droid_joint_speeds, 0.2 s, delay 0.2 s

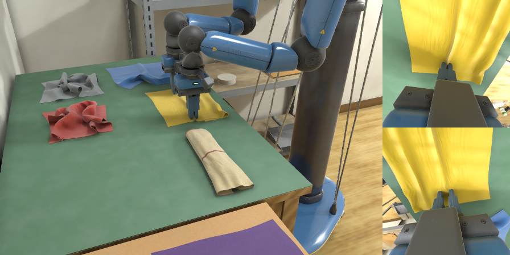R joints -20 0 105 0 -105 -65, 412 -94 814, 0 0 -100, 100 -8 0, 16. L joints -20 3 102 0 -105 -75, 429 90 814, 0 1 -100, -100 8 0, 3. Torso joints 687. Base. Camera 767 962 1312, -31 -81 -50, -93 36 -2

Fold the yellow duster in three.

[0.00, 0.00, 0.00, 0.00, 0.00, 0.00, 1.00, -0.02, -0.01, 0.01, -0.02, 0.02, 0.01, 0.94, 0.000, 0.000, 0.000, 0.00]
